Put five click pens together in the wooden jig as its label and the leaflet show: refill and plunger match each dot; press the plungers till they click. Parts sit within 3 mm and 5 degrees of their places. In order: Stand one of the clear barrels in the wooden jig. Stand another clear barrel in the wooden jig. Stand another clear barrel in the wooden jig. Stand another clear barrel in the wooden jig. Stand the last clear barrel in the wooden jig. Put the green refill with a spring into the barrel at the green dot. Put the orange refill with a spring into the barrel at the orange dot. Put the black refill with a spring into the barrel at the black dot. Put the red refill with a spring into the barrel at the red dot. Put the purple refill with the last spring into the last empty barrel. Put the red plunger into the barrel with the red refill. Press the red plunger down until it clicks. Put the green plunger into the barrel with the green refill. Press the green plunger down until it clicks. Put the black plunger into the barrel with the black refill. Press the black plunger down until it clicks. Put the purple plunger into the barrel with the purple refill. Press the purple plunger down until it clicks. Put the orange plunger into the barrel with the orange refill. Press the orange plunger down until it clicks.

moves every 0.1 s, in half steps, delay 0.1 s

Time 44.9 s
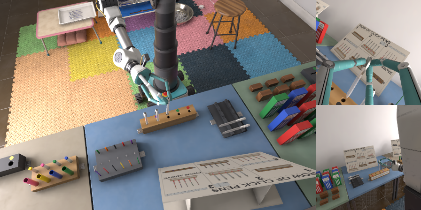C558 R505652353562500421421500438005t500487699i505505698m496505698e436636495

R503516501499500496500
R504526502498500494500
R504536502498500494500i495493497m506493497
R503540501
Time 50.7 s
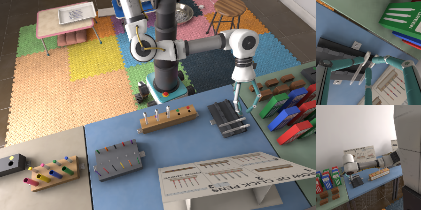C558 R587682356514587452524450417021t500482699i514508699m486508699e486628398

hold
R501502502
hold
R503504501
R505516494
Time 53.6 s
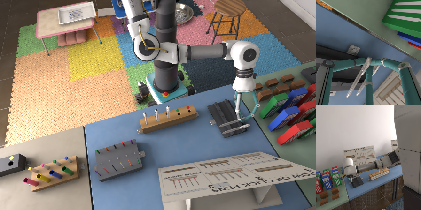C558 R588690352514586452524450417006t500487699i506505698m496505698e488628398

hold
hold
hold
R499500503
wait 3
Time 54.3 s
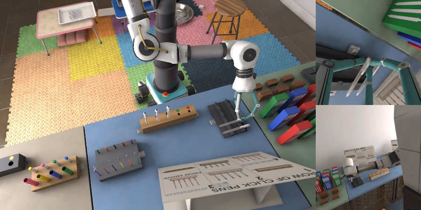C558 R588690352514586452524450417005t500487699i506505698m496505698e487628398

R499476503i496495498
R498448504501500497500
R489418502500504486500
R479406505499508474500e443498481
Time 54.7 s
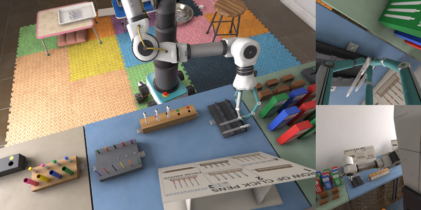C558 R588685352515586452523450417005t500487699i506505698m496505698e487627398

R469400504499512464500e422504486
R462400504498514458500e412508493
R455408505498514455500
R450420505498514455500
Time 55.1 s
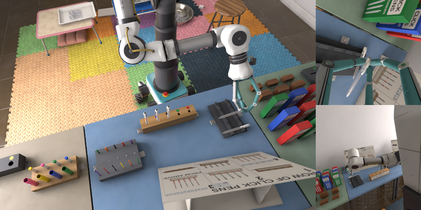C558 R583666352532581450504446416005t500487699i506505698m496505698e471629396

R442434508500514454500t500509497i496494498m505492497
R437448507497514453500
R431460509497514453500
R426466509497514453500e376508549
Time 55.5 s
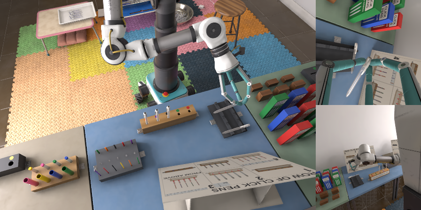C558 R573655353548570446483447417005t500487699i506505698m496505698e452633403

R422474510497514453500e372502557
R419480510497514453500
R418488511497514453500
R418490511499514452500
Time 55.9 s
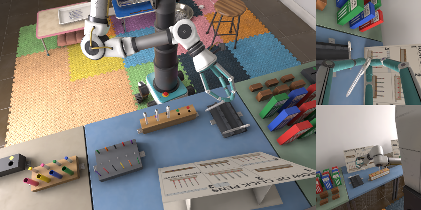C558 R562650354559557442465453419005t500487699i506505698m496505698e436634410

R418492511499514452500
R418492511497514453500e404490617
R417492514497514453500e421492632
R417492514497514453500e445498652
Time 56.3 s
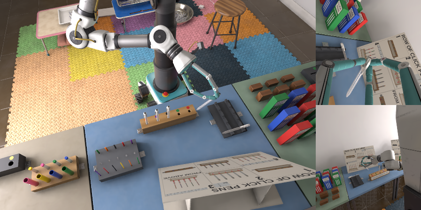C558 R547647355568537436445467423005t500487699i506505698m496505698e415633434

R419494512497514453500e476508677
R419496512497516453500e515516701
R418496511497516453500
R418502511497516453500
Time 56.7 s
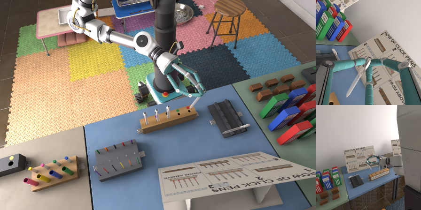C558 R533644356570518431433483428005t500487699i506505698m496505698e415635465

R418512508498514458500
R422528507498514462500
R438548502499510474500
R457562501499506484500
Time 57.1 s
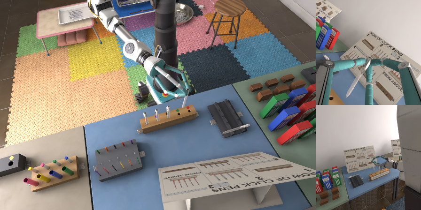C558 R521645357567504426426497433005t500487699i506505698m496505698e428636487

R479550498
R491530497499502498500
hold
hold
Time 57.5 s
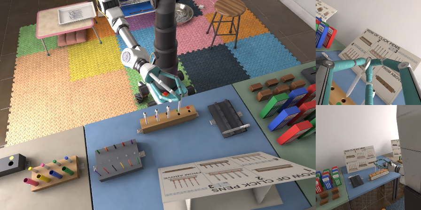C558 R517652357566500425425500434005t500487699i506505698m496505698e437637494

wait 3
R503502501
hold
hold
R503514501499500498500
R504524502499500496500
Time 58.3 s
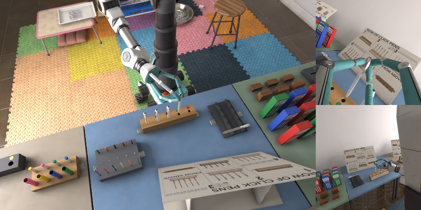C558 R517652357566500425425500434005t500487699i506505698m496505698e438637494

R503536501
R503540501
R501552502e520506498
R501560502m504492497e523508499
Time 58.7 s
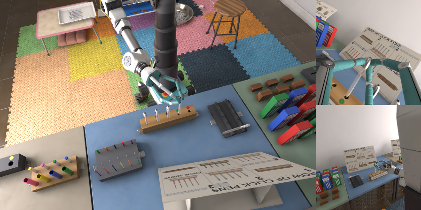C558 R517658356566498425425502434005t500487699i506505698m496505698e442639494

R501556502e520506498
R503544501
hold
R501514502i494495498m507494497
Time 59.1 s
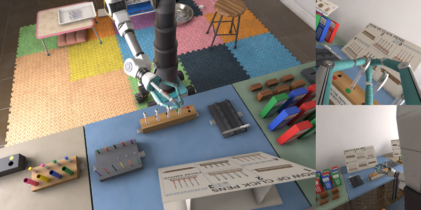C558 R517666357566498425425502434005t500487699i506505698m495505698e446640493

hold
hold
hold
Rt500507498i496496498m505495498
Rt500502499i499499499m502498499
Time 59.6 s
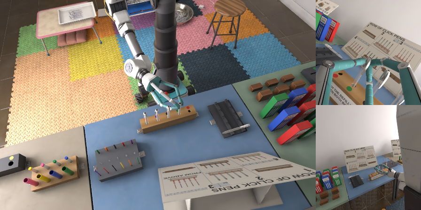C558 R517666357566498425425502434005t500487699i505505698m496505698e446640493

Rt500499500i501500500m499500500
Rt500499500i501500500m499500500
Rt500499500i502501500m498501500
Rt500498500i502501500m498501500
Rt500496500i504502500m496502500
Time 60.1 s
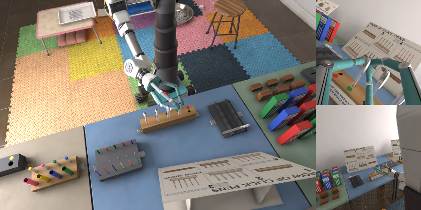C558 R517666357566499425425502434010t500485699i507506698m494506699e446640493

Rt500497500i504502500m496502500
Rt500499500i505502501m494502500
Rt500501500i504501501
Rm496500501
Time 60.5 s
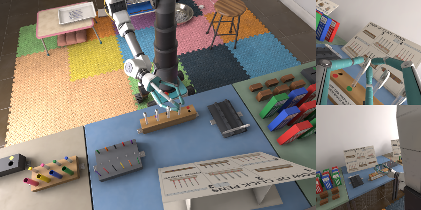C558 R517666357566499425425502434020t500482699i513509699m488509699e446640493

hold
Ri501500500
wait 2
R487492516
R474478533499500503500
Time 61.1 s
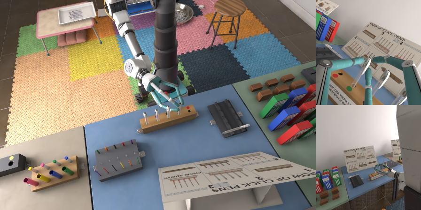C558 R517666357566498425425502434022t500482699i515509699m485509700e446640494

R476450539501496512500
R493424532500492522500
R520414515501490533500
R542420500500488539500
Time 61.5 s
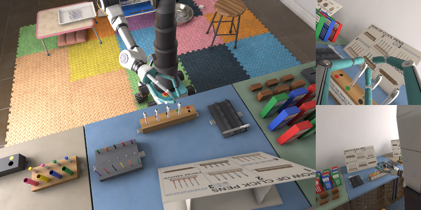C558 R515656362568506427427494432022t500482699i515509699m485509700e432634496

R559438491499486544500
R571460483499486544500
R576482479500486546500e370456247
R578498475500488546500e421456241
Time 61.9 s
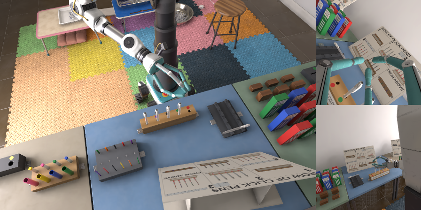C558 R526648360570523432436477426022t500482699i515509699m485508700e406629466

R579506477501486548500e469460254
R579510477502486549500e509468280
R580514479502486549500e543480312
R582516482502486549500
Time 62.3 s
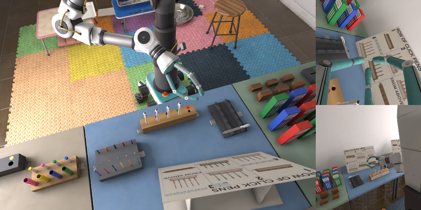C558 R539650356566542437450462422022t500482699i515509699m485508700e407626430

R585520483502486549500
R587522486504484548500
R590526489503484547500
R589530492503484547500
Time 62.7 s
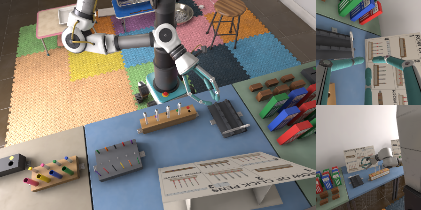C558 R551654354558557442466452419022t500482699i515509699m485508700e419628415

R590534494501486548500e635502417
R591538495501486548500e641496422
R593540494501486548500
R591542495503486547500
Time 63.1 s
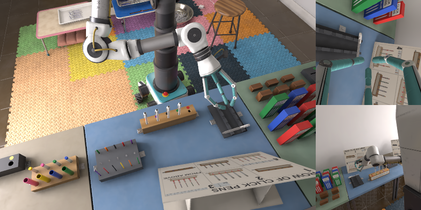C558 R567662353543573447490446417022t500482699i515509699m485508700e448629399

R591542495503486547500
R591546495502486545500
R586552491501488543500
R577562488501488540500e630466481
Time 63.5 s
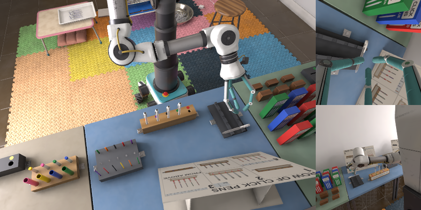C558 R581670351526583451511447416022t500482699i515509699m485508700e472627393

R562568484501490533500e604470489
R545568481500492524500e577476495
R526552485
hold
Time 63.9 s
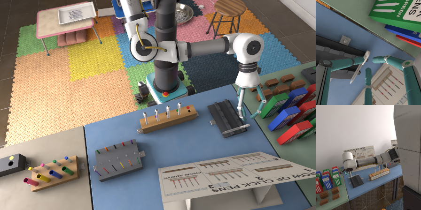C558 R589682348514586452524450417022t500482699i515509699m485508700e488623393

hold
R501502502500500500500
hold
hold
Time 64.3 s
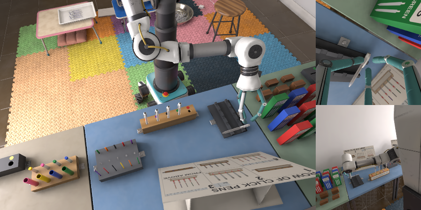C558 R589683348514587452524450417022t500482699i515509699m485508700e488623393

hold
hold
hold
R501500504
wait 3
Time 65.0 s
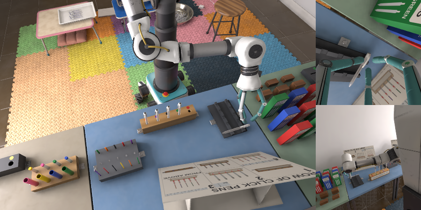C558 R589682348514587452524450417022t500482699i515509699m485508700e488623393

R503516493
R505530487
R507536483
R507532485
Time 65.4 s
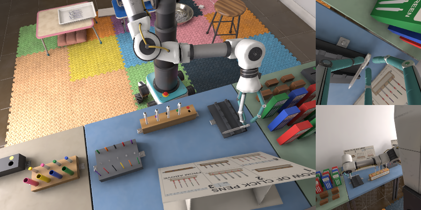C558 R589686346514587452524450417022t500482699i515509699m485508700e489623394

R504526488
R503522491
R503516493
hold
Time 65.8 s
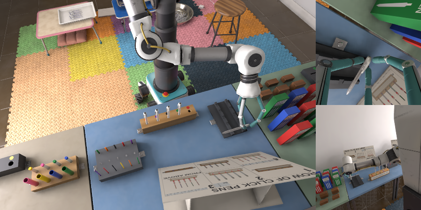C558 R590690344514587452524450417022t500482699i515509699m485508700e490623395

hold
Rt500502500i498499500m503498500
Rt500505500i496498500m505497500
Ri496498500
Rt500505500i496498500m505497499
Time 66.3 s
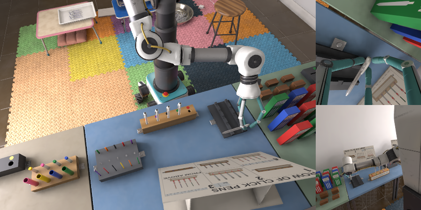C558 R590690344514587452524450417018t500485699i513508699m487508700e490623395

Rt500499500i496497500m505496499
Rt500499500i496497500
Ri500499500m504496500
Rt500505499i497498499m502498499
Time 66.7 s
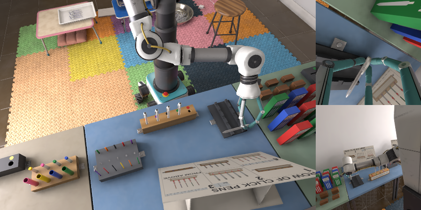C558 R590690344514587452524450417010t500485700i508505700m492505699e490623395

Rt500509497i492495496m507495496
Rt500510497i490494496m509494496
Rt500510497i493494497
Rt500509497i493494497m507494497
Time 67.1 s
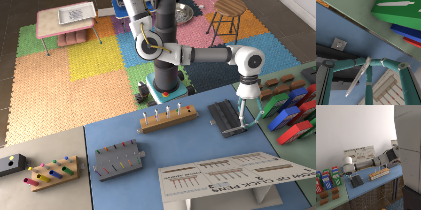C558 R590690344514587452524450417006t500487699i505505698m495505698e490624395

hold
hold
R499476503
R498448504499500496500e485486479
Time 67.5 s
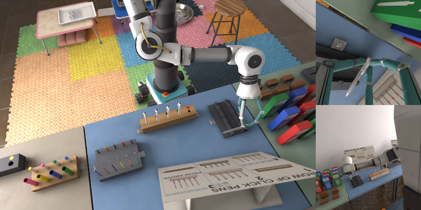C558 R590690344514587452524450417006t500487699i505505698m495505699e490623394

R491420504500504486500e462488473
R481408504502508474500e437496475
R473402507501510463500e420506482
R465400509500512458500e409512492
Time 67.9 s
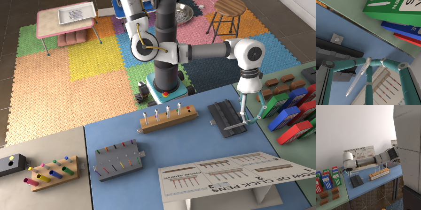C558 R589679344519586452519449416006t500487699i505505698m495505699e485623392

R460408513498514455500e403514501
R456418513500514454500
R450434515500514454500
R444446517500512454500
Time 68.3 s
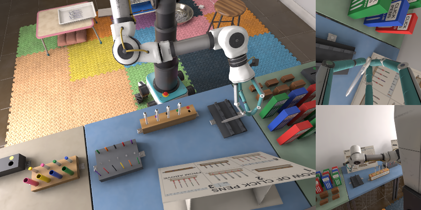C558 R583661346538577450497447415006t500487699i505505698m495505699e465627393

R439458520498512455500
R435468523498512455500
R433474522500514454500
R431480523499514452500
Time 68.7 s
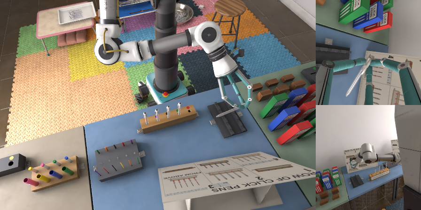C558 R574653349554565446477450416006t500487699i505505698m495505699e446631402

R428484523499512452500e384510578
R429490524497512453500e388506587
R428490523499512452500
R429492524499514452500
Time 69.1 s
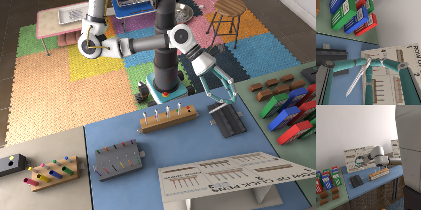C558 R562649352565549442459459419006t500487699i505505698m495505699e427633417

R428492526499514452500
R429494527497514453500
R431494526497512453500
R431496526498512455500
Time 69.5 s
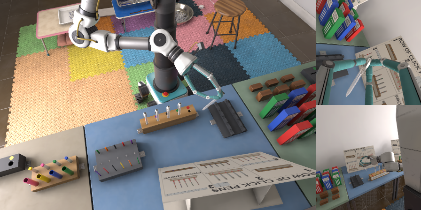C558 R550645355571530437443473422006t500487699i505505698m495505699e417636442

R429496524500514454500
R427500524500514454500
R428512523499514457500
R430528519498512462500
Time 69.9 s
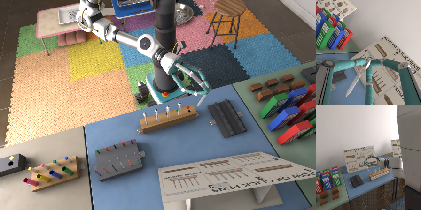C558 R539643359573511432433490427006t500487699i505505698m495505699e425639476

R445548511498510472500
R461560503
R478550500
hold
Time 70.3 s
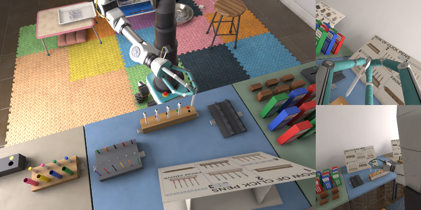C558 R529649360570500429429500430006t500487699i505505698m495505699e438639491

hold
hold
R502504499
hold
R503508501
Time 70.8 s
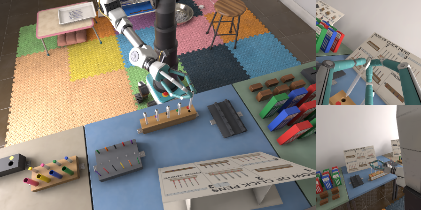C558 R528652360570500428428500430006t500487699i505505698m495505699e439639491

R504518502499500498500
R502530503
R503536501e521504505
R501546502
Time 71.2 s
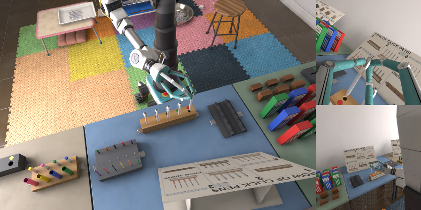C558 R529655360570499428428500430005t500487699i505505698m495505699e442639492

R503556501
R501560502
R501552502
R501536502
